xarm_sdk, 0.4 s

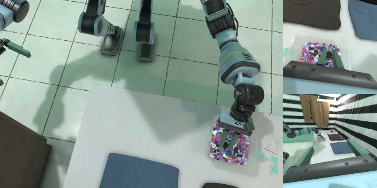R 564 -194 705, 24 97 -7, 94 -22 28, 110. L 614 503 430, 70 -10 -70, -14 -99 0, 20. Camera 837 239 1376, -36 -7 -93, -19 98 -1
right.set_servo_cartesian([563.9, -193.7, 705.1, 104.3, -73.4, 152.2])
right.set_gripper_position(850)
left.set_servo_cartesian([613.7, 503.0, 430.2, 179.7, -45.3, -7.8])
left.set_gripper_position(156)

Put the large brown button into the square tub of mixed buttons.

left.set_servo_cartesian([613.9, 503.1, 430.2, 179.7, -45.3, -7.8])
left.set_gripper_position(434)
